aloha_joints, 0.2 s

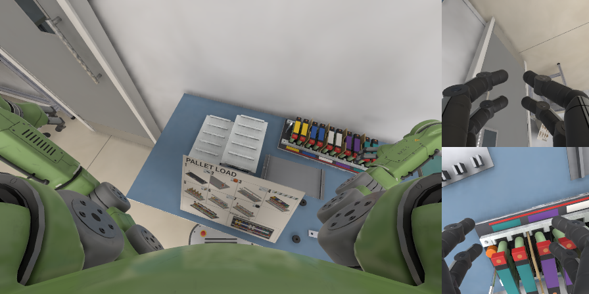R joints 56 31 11 60 135 127 25, 382 -641 119, 1 0 -100, 59 81 0, 91, tips 18 -56 147, 18 51 147, -18 52 147, -18 -52 147. L joints 47 -11 71 87 112 161 14, 399 518 384, 38 32 -87, -65 76 0, 17, tips 18 16 146, 18 -17 147, -18 -17 146, -18 16 146. Torso joints 847. Base. Head 0 62. Camera 97 -1 825, 47 0 -88, 0 -100 0
[0.828, -0.192, 1.236, 1.525, 1.961, 2.815, 0.244, 0.13, 0.018, 0.016, 0.146, 0.018, -0.017, 0.147, -0.018, -0.017, 0.146, -0.018, 0.016, 0.146, 0.978, 0.540, 0.199, 1.052, 2.359, 2.225, 0.429, 0.72, 0.018, -0.056, 0.147, 0.018, 0.051, 0.147, -0.018, 0.052, 0.147, -0.018, -0.052, 0.147, 0.847, 0.000, 0.000, 0.000, 0.000, 1.082]

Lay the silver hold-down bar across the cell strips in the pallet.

[0.828, -0.190, 1.235, 1.525, 1.961, 2.814, 0.245, 0.13, 0.018, 0.016, 0.147, 0.018, -0.017, 0.147, -0.018, -0.017, 0.146, -0.018, 0.016, 0.146, 1.033, 0.434, 0.231, 1.147, 2.327, 2.271, 0.494, 0.59, 0.018, -0.049, 0.147, 0.018, 0.040, 0.141, -0.018, 0.041, 0.142, -0.018, -0.041, 0.142, 0.848, 0.000, 0.000, 0.000, 0.003, 1.081]
